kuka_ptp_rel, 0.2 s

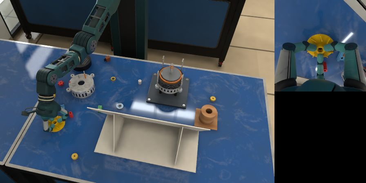R joints 13 61 42 11 -64 164, 716 -125 7, 0 0 -100, -100 -4 0, 22, tips 0 -20 135, 17 10 135, -17 10 135. Torso joints 510. Base. Camera 1214 387 981, -61 -16 -78, -24 97 -1

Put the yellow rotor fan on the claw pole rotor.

PTP_REL {A1 0.00, A2 -0.56, A3 -0.22, A4 0.08, A5 0.81, A6 -0.17}
GRIP(7.6)
SET_torso({t1 17.6})
